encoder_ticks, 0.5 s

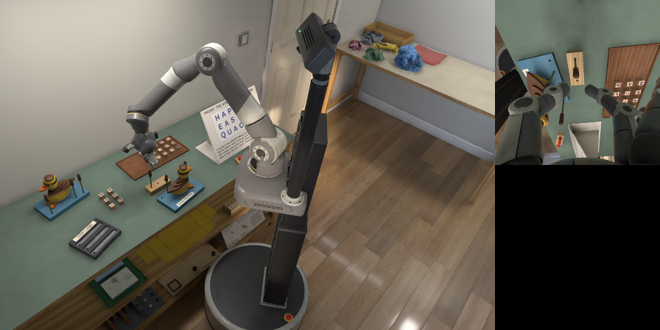R joints 23 38 23 104 -42 53 46, 589 -73 1012, -4 -10 -99, 73 -68 4, 25, tips 0 -25 176, 30 125 157, 0 23 178, -30 122 160. Torso joints 887. Base. Camera 59 1168 2202, 5 -74 -67, -99 -14 8
2304,2480,2306,3234,1565,2651,2569,25,0,-25,176,30,125,157,0,23,178,-30,122,160,887,0,0,2048

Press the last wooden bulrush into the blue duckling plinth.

2286,2524,2282,3237,1555,2589,2610,25,0,-26,176,30,124,157,0,23,177,-30,125,157,887,0,0,2048
